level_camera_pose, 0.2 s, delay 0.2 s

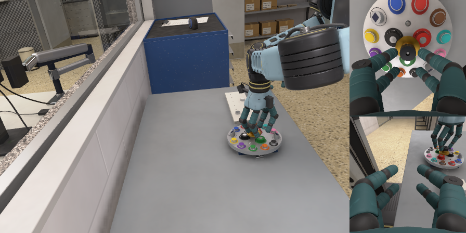R 348 421 1009, 7 27 -96, -100 0 -7, 30, tips 19 -23 131, 19 23 131, -19 23 131, -19 -23 131. L 210 467 757, 0 100 0, 88 0 48, 31, tips 19 23 131, 19 -24 131, -19 -22 131, -19 22 131. Base. Camera 531, -5 46 89, 99 11 0
R587605502507527404400500493030t500500500i500500500m500500500r500500500 L552617439500600500588500548031t500500500i500500500m500500500r500500500 B500500500

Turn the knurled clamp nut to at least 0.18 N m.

R587605502507527404400500493029 L555617443500600500499500600031m500499500r500501500
